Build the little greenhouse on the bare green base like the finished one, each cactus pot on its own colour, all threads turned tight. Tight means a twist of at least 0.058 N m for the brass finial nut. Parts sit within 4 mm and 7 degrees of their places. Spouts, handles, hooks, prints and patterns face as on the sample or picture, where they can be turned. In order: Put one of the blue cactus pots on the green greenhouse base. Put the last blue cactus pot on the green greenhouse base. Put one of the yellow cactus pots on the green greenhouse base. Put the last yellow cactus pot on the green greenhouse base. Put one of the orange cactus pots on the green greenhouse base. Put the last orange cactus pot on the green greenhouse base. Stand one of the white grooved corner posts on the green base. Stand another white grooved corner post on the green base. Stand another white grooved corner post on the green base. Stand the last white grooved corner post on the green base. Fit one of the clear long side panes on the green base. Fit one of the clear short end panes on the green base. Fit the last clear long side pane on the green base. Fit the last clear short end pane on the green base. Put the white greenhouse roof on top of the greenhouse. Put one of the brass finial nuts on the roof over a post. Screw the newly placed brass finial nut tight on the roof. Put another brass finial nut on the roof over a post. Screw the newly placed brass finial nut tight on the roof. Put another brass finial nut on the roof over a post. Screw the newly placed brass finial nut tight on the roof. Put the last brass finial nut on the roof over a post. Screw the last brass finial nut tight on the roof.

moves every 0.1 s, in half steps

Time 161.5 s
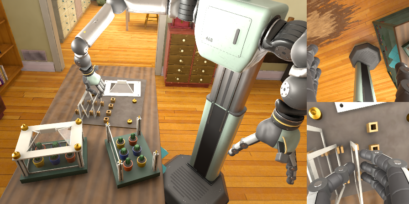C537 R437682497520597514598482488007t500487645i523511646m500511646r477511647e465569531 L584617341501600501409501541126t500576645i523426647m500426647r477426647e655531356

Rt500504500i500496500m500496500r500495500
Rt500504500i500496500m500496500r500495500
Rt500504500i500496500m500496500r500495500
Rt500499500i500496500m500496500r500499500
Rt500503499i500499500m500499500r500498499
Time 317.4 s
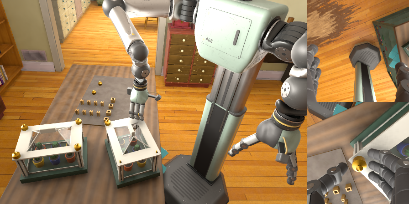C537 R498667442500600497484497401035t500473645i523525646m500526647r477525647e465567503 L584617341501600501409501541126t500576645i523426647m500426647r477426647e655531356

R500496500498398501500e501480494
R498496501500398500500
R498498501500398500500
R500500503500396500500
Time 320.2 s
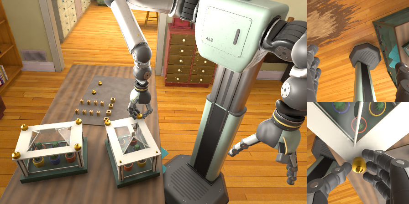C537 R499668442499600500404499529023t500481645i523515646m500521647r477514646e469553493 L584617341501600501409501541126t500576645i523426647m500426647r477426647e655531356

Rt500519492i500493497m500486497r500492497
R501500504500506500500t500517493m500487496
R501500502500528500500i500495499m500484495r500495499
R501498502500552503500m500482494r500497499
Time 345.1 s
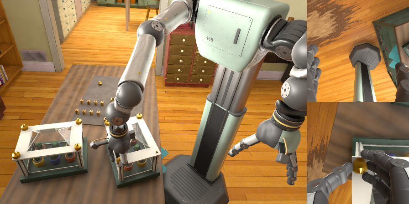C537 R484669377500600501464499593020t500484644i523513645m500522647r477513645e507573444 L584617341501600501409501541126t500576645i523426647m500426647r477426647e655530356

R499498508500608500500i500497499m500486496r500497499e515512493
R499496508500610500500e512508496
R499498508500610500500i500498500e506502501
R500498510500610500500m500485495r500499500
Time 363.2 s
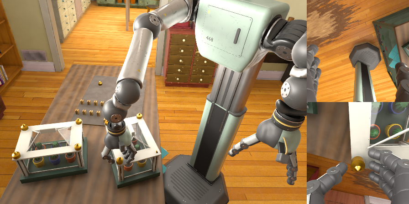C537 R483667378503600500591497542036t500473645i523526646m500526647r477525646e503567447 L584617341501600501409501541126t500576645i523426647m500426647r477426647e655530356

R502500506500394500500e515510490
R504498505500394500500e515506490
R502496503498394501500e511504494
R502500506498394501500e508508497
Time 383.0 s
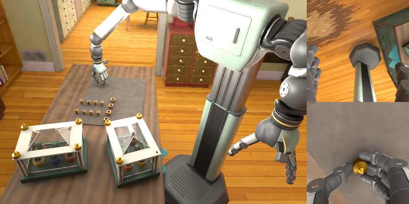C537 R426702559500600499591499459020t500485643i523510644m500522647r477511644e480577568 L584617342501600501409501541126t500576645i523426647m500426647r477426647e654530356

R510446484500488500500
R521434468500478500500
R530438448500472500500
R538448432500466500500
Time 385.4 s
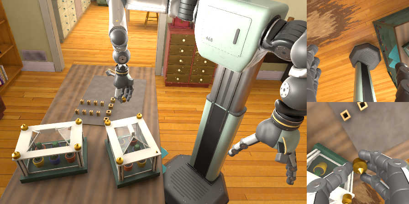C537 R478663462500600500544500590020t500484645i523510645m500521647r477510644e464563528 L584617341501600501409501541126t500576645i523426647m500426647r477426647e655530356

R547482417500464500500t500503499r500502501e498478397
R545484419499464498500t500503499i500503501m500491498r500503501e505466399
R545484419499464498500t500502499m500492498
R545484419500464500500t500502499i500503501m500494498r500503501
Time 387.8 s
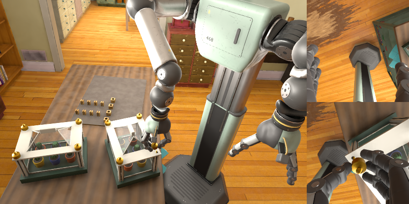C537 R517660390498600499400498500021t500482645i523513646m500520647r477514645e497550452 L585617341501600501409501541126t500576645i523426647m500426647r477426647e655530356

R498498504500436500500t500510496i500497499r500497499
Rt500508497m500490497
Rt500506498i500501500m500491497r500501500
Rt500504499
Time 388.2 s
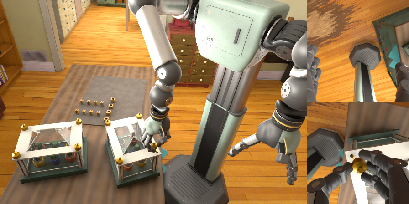C537 R516660390498600499404498471020t500483644i523511645m500521648r477511645e498548452 L585617341501600501409501541126t500576645i523426647m500426647r477426647e655530356

hold
Rt500504499
R501498504
R501498507
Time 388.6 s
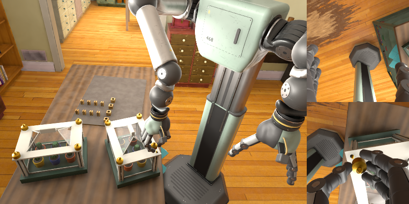C537 R516660390498600499404498472021t500482645i523512645m500521647r477513645e498548452 L584617341501600501409501541126t500576645i523426647m500426647r477426647e655530356

hold
Rm500492498
R500498503
hold
R504502505500492500500t500504499
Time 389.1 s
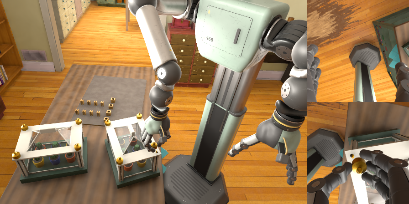C537 R516660390498600499404498472021t500482645i523512645m500521647r477513645e498548452 L584617341501600501409501541126t500576645i523426647m500426647r477426647e655530356

R509508505500482500500
R513514507498476501500
R513520507498476501500t500504499i500501501r500501501
R511520507500482500500
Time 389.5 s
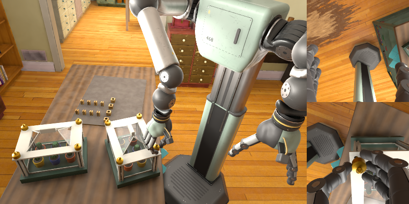C537 R519664391498600498410498456021t500482645i523513646m500520647r477513646e499548451 L585617341501600501409501541126t500576645i523426647m500426647r477426647e655530356

R504518505t500503499m500493498
R501516504499498498500i500501500r500501500
R500514503m500494498
R500510503t500502499i500501500r500501500
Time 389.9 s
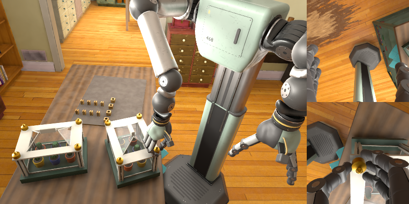C537 R519667391499600498411498454021t500481645i523514646m500520647r477514646e499551451 L584617341501600501409501541126t500576645i523426647m500426647r477426647e655530356

Rm500495499
R501500504t500504499m500494499
R501500504t500506498i500499500m500493498r500499500
Rt500507498m500492498r500498500
hold
Rt500505498m500493498r500499500
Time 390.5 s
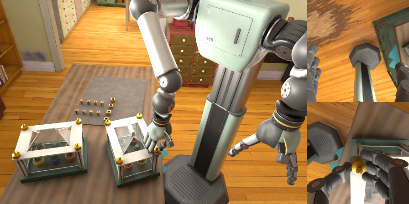C537 R519668391499600498411498454021t500482645i523513646m500520647r477513646e499551451 L585617341501600501409501541126t500576645i523426647m500426647r477426647e655530356

R500500503500524500500t500504499m500494498r500501500
R501500502500568500500t500503499i500501500
R500500500500598500500t500502499r500502500
R498500501500608500500m500494499
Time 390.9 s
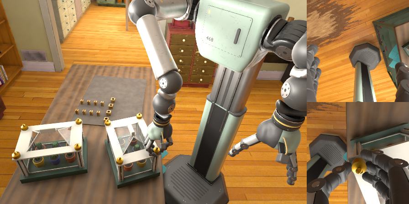C537 R519668391498600499401498485021t500482645i523513646m500520647r477514646e498555451 L585617341501600501409501541126t500576645i523426647m500426647r477426647e655530356

R498498501500610500500t500503499
R501498502499608498500t500507498i500499500m500493498r500499500
R501498502499608498500t500509497i500498499m500492497r500497499
R500500503500608500500
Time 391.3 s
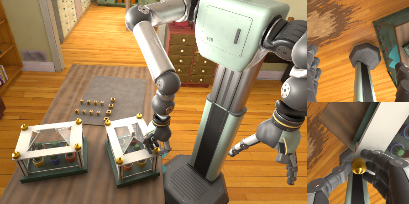C537 R519668391499600500422500562021t500482645i523514646m500520647r477514646e495563453 L584617341501600501409501541126t500576645i523426647m500426647r477426647e655530356

R498500501500608500500t500507498m500492498r500499500
R498498504500608500500t500506498e499516498
R498498504500608500500t500505498m500492498e502502496
R498498504500608500500e500504497
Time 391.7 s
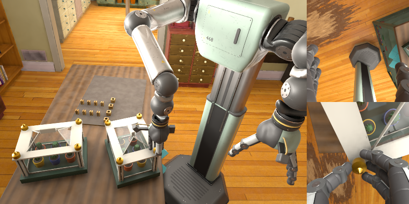C537 R518668391500600501501499600020t500482645i523512645m500520647r477513646e494567453 L584617341501600501409501541126t500576645i523426647m500426647r477426647e655530356

R498498504498610501500t500504499i500501501m500493498e498504501
R498498504498608501500r500501500e498504501
R498498504499608498500e497500502
R498498504499608498500t500504499
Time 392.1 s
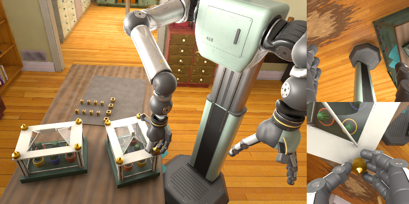C537 R518668391502600500574499567021t500482645i523513646m500520647r477514646e493567454 L584617341501600501409501541126t500576645i523426647m500426647r477426647e655530356

R499498506500608500500t500503499e498502501
R499500506500610500500m500494498r500501500
R499498506500608500500i500501500m500494499e497506502
R499498506500608500500t500502499e500500503
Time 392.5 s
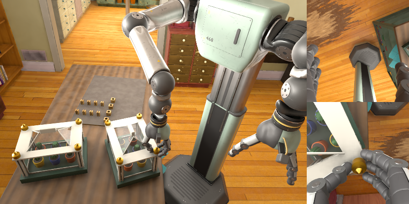C537 R518668391502600499600498492021t500482645i523513646m500520647r477514646e491569456 L585617341501600501409501541126t500576645i523426647m500426647r477426647e655530356

R499498506500610500500t500503499e500500500
R499500506500610500500e500504500
R502500506500608500500m500493498e500508500
R501498504498608501500t500504499i500499500m500492498r500499500e502500499
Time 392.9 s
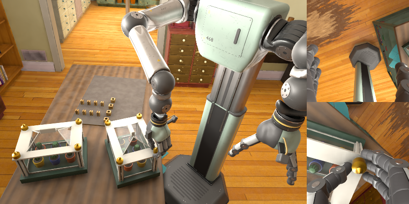C537 R518669392501600498563498422021t500482645i523514646m500520648r477515646e491569456 L585617341501600501409501541126t500576645i523426647m500426647r477426647e655530356

R501498504498610501500e503498498
R501498504499610498500m500493498e502498499
R502498503499610498500t500502499m500497499e503502498
R502498503500610500500t500500499i500501500m500501500r500501500e508500494
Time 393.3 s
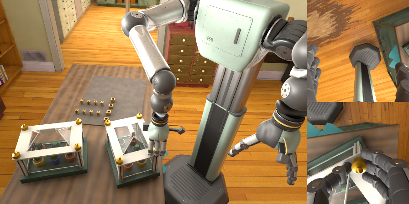C537 R518669392500600497486497401021t500482645i523513646m500520648r477514646e491569456 L585617341501600501409501541126t500576645i523426647m500426647r477426647e655530356

R502498503500586500500t500499500
R500498503500542500500i500502500m500501500r500502500
Rt500499500i500502500m500501500r500502500
Ri500503500m500502500r500503500
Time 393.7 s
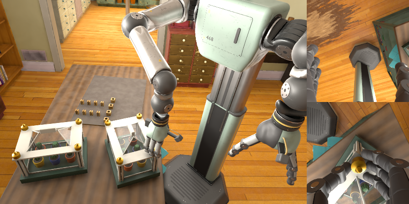C537 R518669392499600498449498414024t500480645i523515646m500522648r477515646e491570456 L584617341501600501409501541126t500576645i523426647m500426647r477426647e655530356

R502498503t500495500i500506500m500505500r500505500
Rt500492499i500510500m500507499r500509500
Rm500504499
Rm500501499
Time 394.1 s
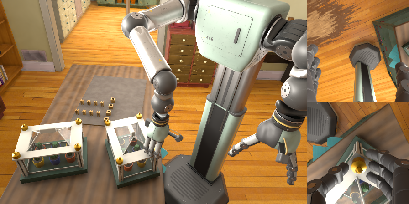C537 R518668392499600498450497414035t500474645i523523646m500527647r477523646e491570456 L584617341501600501409501541126t500576645i523426647m500426647r477426647e655530356

R502498503t500498500
Rm500499500r500502501
hold
hold
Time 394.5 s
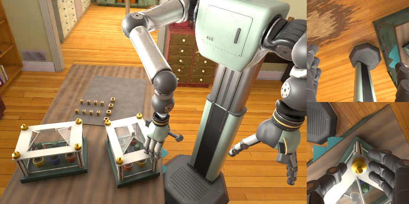C537 R519668392499600498450498414037t500472645i523526646m500526647r477526647e491570456 L585617341501600501409501541126t500576645i523426647m500426647r477426647e655530356

R500498503500458500500
R500496503500414500500e503472495
R498494504500396500500 Le494504499
R498492504500396500500
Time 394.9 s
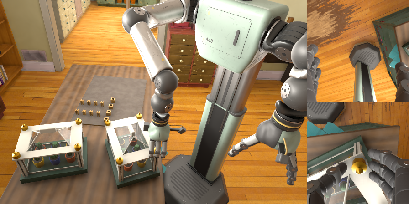C537 R519668392500600498499498400037t500472645i523526646m500526647r477526647e492565455 L585617341501600501409501541126t500576645i523426647m500426647r477426647e655531356

R498490501500396500500
R498498504500394500500
R497494500498396501500
R498496501500396500500e519466488
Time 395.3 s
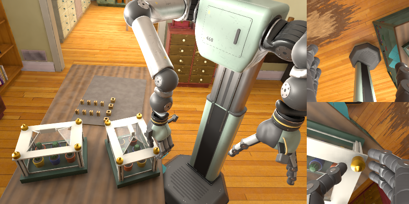C537 R518667391501600497577497436037t500472645i523526646m500526647r477526647e494558454 L584617341501600501409501541126t500576645i523426647m500426647r477426647e655530356

R500496503500396500500
R500496503500394500500
R501498502500396500500e517484489
R501498502500396500500e511498491
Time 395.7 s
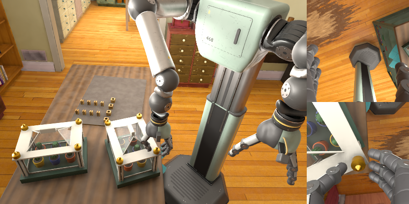C537 R518667391502600499600498509037t500472645i523526646m500526647r477526647e498552452 L585617341501600501409501541126t500576645i523426647m500426647r477426647e655530356

R501498502500396500500e508502494
R501500502500394500500e508504494
R500498503498394501500e505510493
R502498503498396501500e503510495
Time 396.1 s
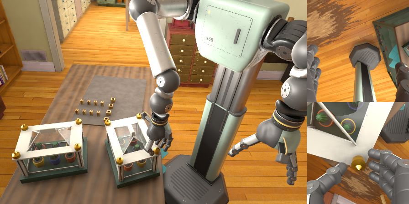C537 R519667391502600500563499577037t500472645i523526646m500526647r477526647e499552451 L584617341501600501409501541126t500576645i523426647m500426647r477426647e655530356

R502498503500396500500e508502494
R502500503501394502500e509504493
R501498504500396503500e505502496
R502498503500394500500e503502498
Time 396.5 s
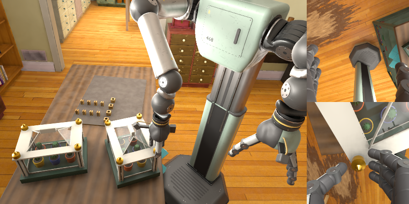C537 R519667391500600501490499599037t500472645i523526646m500526647r477526647e500552450 L585617341501600501409501541126t500576645i523426647m500426647r477426647e655530356

R501498504500394500500e505502496
R501500504500394500500e503502498
R501500504500396500500e500510497
R502500503500396500500e497512500
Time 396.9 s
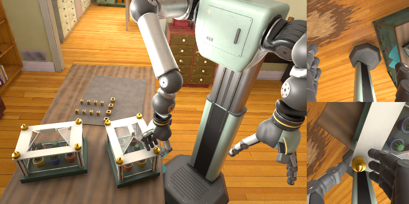C537 R519667391499600500422499563037t500472645i523526646m500526647r477526647e499553450 L584617341501600501409501541126t500576645i523426647m500426647r477426647e655530356

R501502504500394500500
R502504506500394500500t500501500i500499500m500498500r500497500e503502498
R501500504498396501500t500505500i500495500m500494500r500494500
R499502506500404500500t500508500i500492500
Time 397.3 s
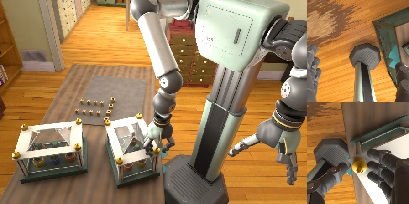C537 R519668391498600498401498489031t500474645i523523646m500523647r477523647e500552450 L584617341501600501409501541126t500576645i523426647m500426647r477426647e655530356

R498498504500442500500t500510500i500496500m500495500r500494500
R502498503500492500500t500505500i500496500m500495500r500494500
R502498503500544500500t500504500i500496500m500499499
R501498502500582500500t500502499i500498500m500497499r500499499
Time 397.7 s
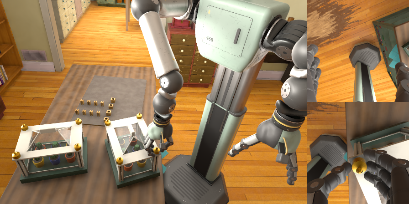C537 R519668391498600499400498496024t500481645i523518646m500522647r477517647e500551450 L585617341501600501409501541126t500576645i523426647m500426647r477426647e655530356

R501498502500600500500t500508497i500497499m500494498r500497498
R501498502500608500500t500512494i500495498m500490497r500495497
R500498500499610498500t500512495
R498498501500608500500t500511496i500495499m500488497r500495499
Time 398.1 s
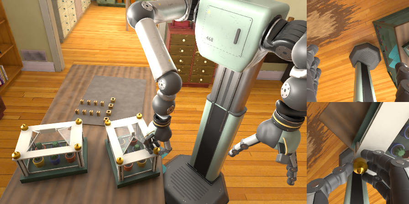C537 R519668390499600500427500569020t500484643i523513645m500522647r477512644e497558451 L584617341501600501409501541126t500576645i523426647m500426647r477426647e655530356

R498496504500608500500
R498496504500610500500m500487496
R498498504500610500500t500511496m500486496
R498498504500610500500i500499500r500499500e497520502
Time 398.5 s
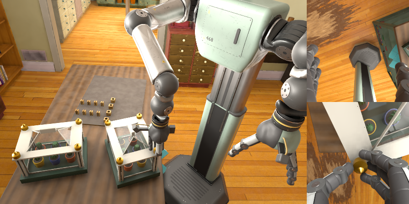C537 R519668390500600501491499600020t500484644i523511644m500522647r477510644e494566453 L584617341501600501409501541126t500576645i523426647m500426647r477426647e655530356

R498496504500608500500
R499496506498608501500e497504502
R499498506498610501500e498496501
R499498506500610500500t500509497e500500503
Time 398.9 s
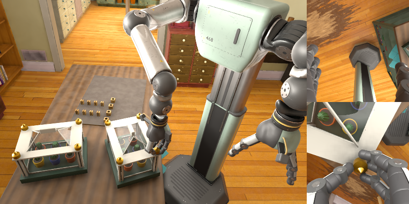C537 R518668391501600500574499567020t500485644i523510644m500522647r477509644e493567454 L584617341501600501409501541126t500576645i523426647m500426647r477426647e655530356

R499496506500610500500t500508497e497510502
R499498506500608500500i500501500m500487496r500501500e498506504
R499498506499610498500t500507498m500488497r500501501e495500504
R499498506499610498500t500506498r500502501e495500504
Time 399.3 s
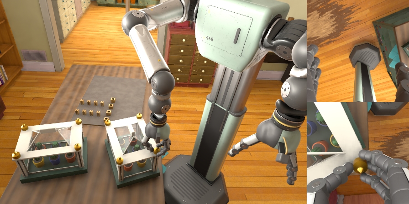C537 R518668391502600499600498501020t500484644i523511644m500522647r477510644e492568455 L584617341501600501409501541126t500576645i523426647m500426647r477426647e655530356

R501496507500608500500i500501501e497504502
R502498506500608500500t500506498e498508501
R501498504500612500500t500505498i500501500m500490497e500504500
R501498504500610500500i500501500r500501500e503498498
